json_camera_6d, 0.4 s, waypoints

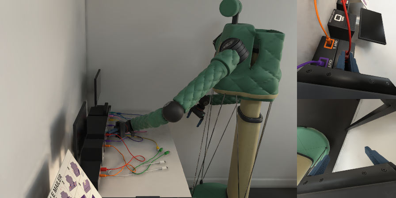R 366 182 2409, -35 82 46, -59 -57 57, 110. L -249 221 1862, -66 20 -73, 4 -95 -31, 11. Base. Camera 889, 4 -95 -31
{"right": {"position": [0.366, 0.182, 2.409], "rotation": [-0.727, 0.071, -0.683, -0.590, -0.573, 0.569], "gripper": 0.110}, "left": {"position": [-0.249, 0.221, 1.862], "rotation": [0.753, 0.232, -0.616, 0.043, -0.951, -0.306], "gripper": 0.011}, "base": [0.000, 0.000, 0.000]}

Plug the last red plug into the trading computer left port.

{"right": {"position": [0.366, 0.182, 2.409], "rotation": [-0.728, 0.072, -0.682, -0.590, -0.574, 0.568], "gripper": 0.110}, "left": {"position": [-0.260, 0.222, 1.861], "rotation": [0.746, 0.233, -0.625, 0.038, -0.950, -0.309], "gripper": 0.000}, "base": [0.000, 0.000, 0.000]}
